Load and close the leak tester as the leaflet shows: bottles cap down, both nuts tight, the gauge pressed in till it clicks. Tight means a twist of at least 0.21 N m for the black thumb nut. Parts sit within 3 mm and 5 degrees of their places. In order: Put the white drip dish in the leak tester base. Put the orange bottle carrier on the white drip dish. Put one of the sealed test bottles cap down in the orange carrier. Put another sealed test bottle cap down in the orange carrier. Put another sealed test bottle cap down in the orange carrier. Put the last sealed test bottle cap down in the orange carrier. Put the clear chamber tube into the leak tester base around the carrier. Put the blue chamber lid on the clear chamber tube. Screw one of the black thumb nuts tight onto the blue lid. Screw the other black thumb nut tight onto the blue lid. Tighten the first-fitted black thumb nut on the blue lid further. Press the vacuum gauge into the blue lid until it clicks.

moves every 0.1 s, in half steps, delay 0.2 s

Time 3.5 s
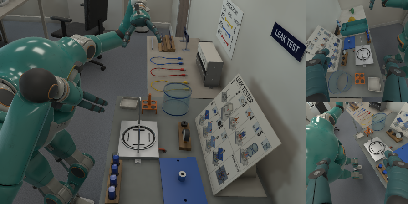C535 R453606405512561578590527466126t500425646i512574647m488574647e418632327 L495604503510555417403524504126t500575645i512426647m488426647e466633587

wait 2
L502502498500500502500
L504504496500500504500
L504504492500498506500e512504493
L505506488500498508500e515504491
L507510486503498512500e519500489
L509512481503496514500e519498489
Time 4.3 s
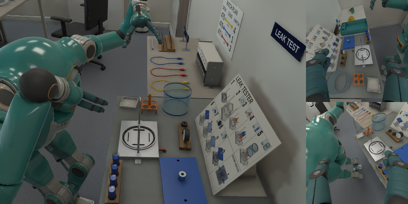C535 R453606405512561578590527466126t500425646i512574647m488574647e418632327 L496605502509556417402521504126t500575645i512426647m488426647e467633586

L509512477503496516500e523500487
L509514475505496518500e525496484
L510516471505494520500e527496482
L510518469505494520500e529496480
L510520467507492522500e531492478
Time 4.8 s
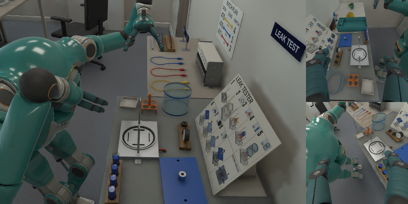C535 R453606405512561578590527466126t500425646i512574647m488574647e418632327 L498609496503560420400506501126t500575645i512426647m488426647e473633583

L510518465509492521500e535492476
L508520461511490521500e534486474
L508522461513488523500e534486474
L508522461515488523500e536482470
L508524461517486521500e534480472
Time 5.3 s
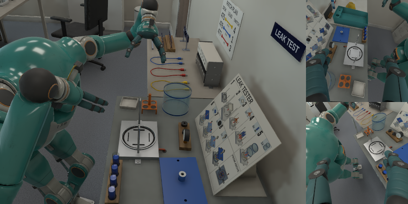C535 R453606405512561578590527466126t500425646i512574647m488574647e418632327 L500614486496567426401485492126t500575645i512426647m488426647e482631576

L508524461517484519500e529476476
L508524463519482519500e530474472
L506522466521480519500e530470470
L506524470521478517500e526468470
L508524473521478515500e522466473
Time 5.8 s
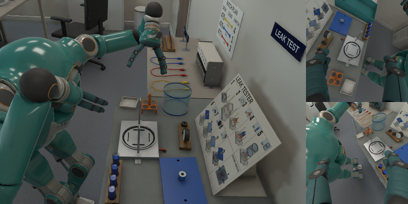C535 R453606405512561578590527466126t500425646i512574647m488574647e418632327 L502621476492578438408469474126t500575645i512426647m488426647e491624569

L509524475523476513500e521462475
L509524479523474509500e517464479
L509522485522472507500e515462477
L511520489522470507500e513462479
L514520493520470505500e509458481
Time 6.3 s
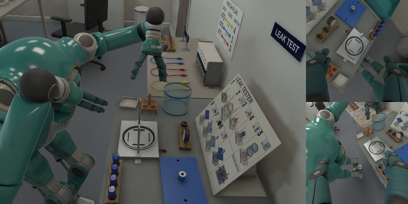C535 R453606405512561578590527466126t500425646i512574647m488574647e418632327 L504628470494589455422468447126t500575645i512426647m488426647e497615561

Re500500500 L514518495520470503500e505460484
L514516499518470501500e503460484
L516514503518470499500e503464484
L516510507516472497500e499464488
L515510509514472497500e497466490
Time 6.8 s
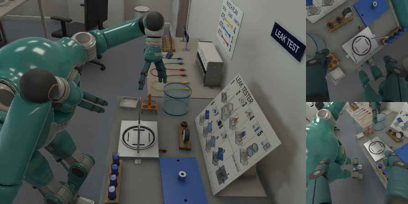C535 R453606405512561578590527466126t500425646i512574647m488574647e418632327 L508634469502596472442479422126t500575645i512426647m488426647e499604555

L517508511512474495500e497472490
L515504511512476495500e498474492
L515504511510476495500e496474494
L513502511510478495500e496474494
L511502511508482496500e496480496
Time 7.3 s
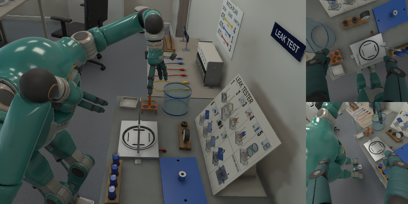C535 R453606405512561578590527466126t500425646i512574647m488574647e418632327 L513636472511599487463492407126t500575645i512426647m488426647e499595553

L511502511506484496500e496486498
L509502509504488498500e496488498
L506500508504490498500e496488498
L504500506504492498500e498492498
hold
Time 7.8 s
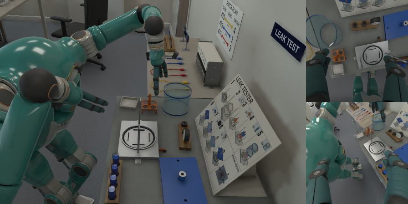C535 R453606405512561578590527466126t500425646i512574647m488574647e418632327 L516637475516599495478499403126t500575645i512426647m488426647e498590552

hold
hold
B492503502
B479507507
B465512511
B454516514
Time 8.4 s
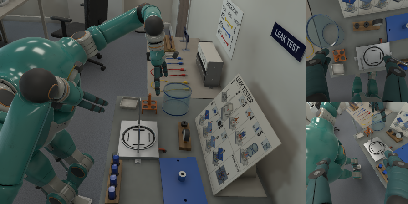C535 R453607406511561578590527466126t500425646i512574647m488574647e418632327 L516637476517599497480500402126t500575645i512426647m488426647e496589552

B448518516
B447518517
L502500498 B450517516
B459514513
B470510510
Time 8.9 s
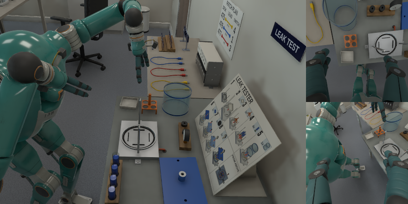C535 R435606426507561579592527471126t500425646i512574647m488574647e404632345 L494637499517599498486500401126t500575645i512426647m488426647e471589574

B484505505
hold
hold
hold
hold
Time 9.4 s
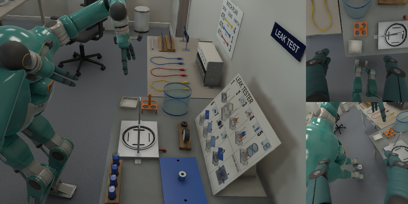C535 R424606436505561579593526473126t500425646i512574647m488574647e396632354 L481636512517598498489500401126t500575645i512426647m488426647e456589585

hold
hold
hold
L500522500t500496500i500504500m500504500
L498546502t500488500i500512500m500512500
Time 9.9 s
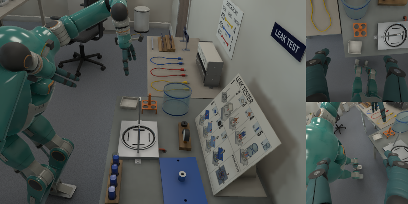C535 R425606436505561579593527474126t500425646i512574647m488574647e397632354 L481636511517599498489500401126t500575645i512426647m488426647e456589585

L498568502t500488500i500512500m500512500
L498584502t500490500i500511500m500511500
L500594502t500493500i500504500m500504500
L500594502500498500500t500494500i500504500m500504500e508530502
L498582500i500504500m500504500
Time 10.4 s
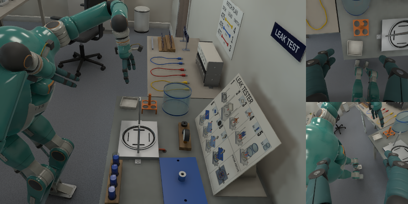C535 R425606436505561579593527474126t500425646i512574647m488574647e397632354 L481651511517599498489500401106t500562646i512439647m488439647e457594586

L500564500t500501500
L500540500t500500499
L500520500t500499500i500503500m500503500
L500508500t500486501i500512501m500512501
L500504500t500496500i500503500m500503500
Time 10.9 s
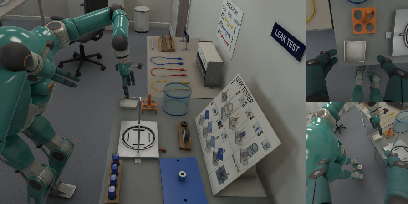C535 R425606436505561579593527474126t500425646i512574647m488574647e397632354 L481670512517599498489500401097t500558646i512444647m488444647e460601586

Lt500502499i500497499m500497499
Li500494499m500494499
hold
hold
hold
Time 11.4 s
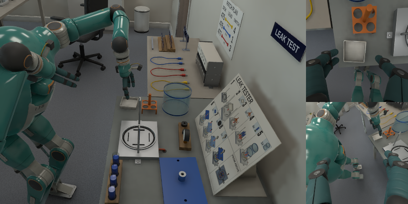C535 R425606436505561579593527474126t500425646i512574647m488574647e397632354 L481671512517599498489500401091t500555645i512447647m488447647e460602586

Rt500504500i500496500m500496500 L498518506
Rt500512500i500488500m500488500 L499538514500502498500
L499554512
Rt500510499i500490499m500490499 L498560506
Rt500507499i500489499m500489499 L498554502
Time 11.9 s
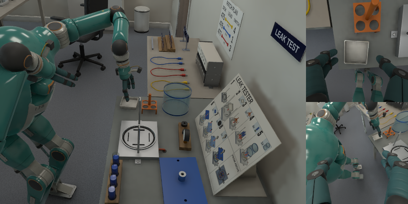C535 R425606436505561579593527474121t500430646i512568647m488568647e397632354 L480675513517598498489500401094t500556645i512445646m488445646e459604587

Rt500506500i500489500m500489500 L500540502e506512494
Rt500506500i500488500m500488500 L500526500
Rt500506500i500487500m500487500 L500516500
Rt500508500i500488500m500488500 L500510500
Rt500508500i500488500m500488500 L500506500
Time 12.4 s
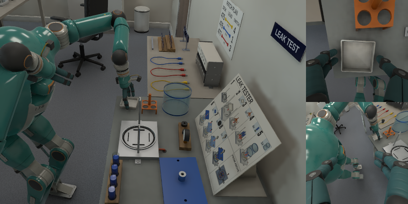C535 R425606436505561579593527474091t500443646i512551647m488551647e397632354 L480688514518598498489500401094t500556645i512445646m488445646e461609586

Rt500509500i500488500m500488500
Rt500509500i500488500m500488500
Rt500509500i500489500m500489500
Rt500510500i500495500m500495500
Rt500512500i500496500m500496500
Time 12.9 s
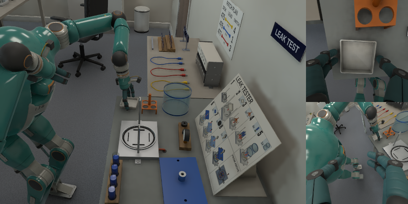C535 R425606436505561579593527474057t500457646i512531647m488531647e397632354 L480689514518598498489500401094t500556645i512445646m488445646e461609586

Rt500512500
Rt500504499i500495499m500495499
Rt500517495i500485496m500485496
Rt500502500i500499500m500499500 Lt500495500i500502500m500502500
Rt500513497i500493498m500493498 Lt500490500i500505500m500505500
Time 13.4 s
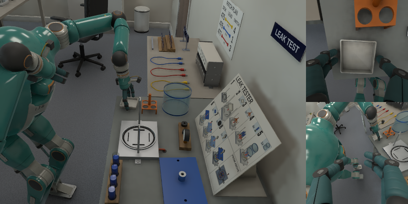C535 R425606436505561579593527474036t500471645i512524646m488524646e397632354 L480689514518598498489500401094t500556645i512445646m488445646e461609586

Rt500496502i500507502m500507502 Lt500492500i500505500m500505500
Lt500497500i500506500m500506500
Lt500501500i500506500m500506500
Lt500505500
Lt500500501i500501500m500501500
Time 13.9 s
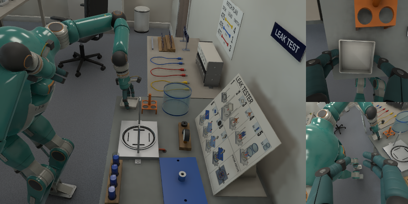C535 R425606436505561579593527474030t500476645i512523646m488523646e397632354 L480689514518598498489500401081t500549645i512450646m488450646e461609586

Ri500501500m500501500 Lt500494500i500502500m500502500
Lt500491500i500505500m500505500
L500482498i500506500m500506500
L500456496t500491500i500510500m500510500
L503428488
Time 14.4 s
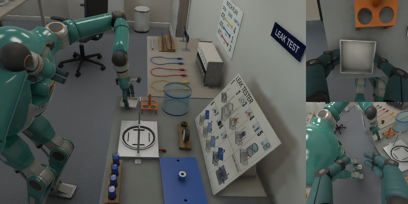C535 R425606436505561579593527474033t500474645i512525647m488525647e397632354 L480689514517598498489500401080t500549645i512453646m488453646e461609586

L505410478500498500500
L508404463t500490500m500508500
L509404449500498500500e517458457
L512410439500496500500
L514416431
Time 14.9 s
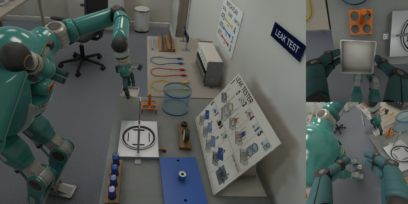C535 R425606436505561579593527474034t500474645i512525647m488525647e397632354 L481670509518598498490500401079t500550645i512454647m488454647e461602584

L516422427500496502500
L517426425
L517430421500496500500
L517434417500494500500
L519442413500494500500e506466407
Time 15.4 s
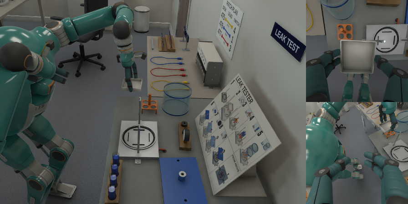C535 R425606436505561579593527474034t500474645i512525647m488525647e397632354 L485647490517598499493500400079t500550645i512454647m488454647e468593565

L521456409498496498500
L521482409498496498500
L521512417500496500500
L518544429500496500500
L515574443
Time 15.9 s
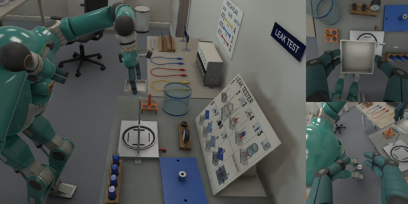C535 R425606436505561579593527474034t500474645i512525647m488525647e397632354 L491634466517598500498500400079t500550645i512454647m488454647e470587540

L512594459498498498500
L508604471500498498500
L505606482500498498500
L503608488
L502598492
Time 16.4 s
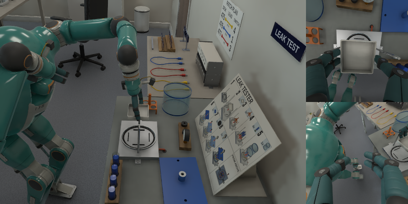C535 R425606436505561579593527474034t500474645i512525647m488525647e397632354 L494655452517598501500501400079t500550645i512454647m488454647e471597525

L502584496500498500500
L500558498
L500532500
L500514500
L500508502
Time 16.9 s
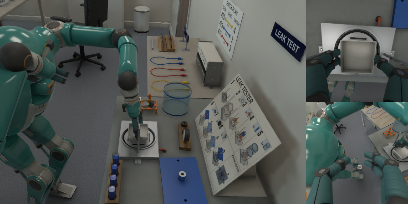C535 R425606436505561579593527474034t500474645i512525647m488525647e397632354 L494679449518598501502501400079t500550645i512454647m488454647e473610522

hold
hold
hold
L502500500498500500500
L504502502498502500500
L504506504498502498500
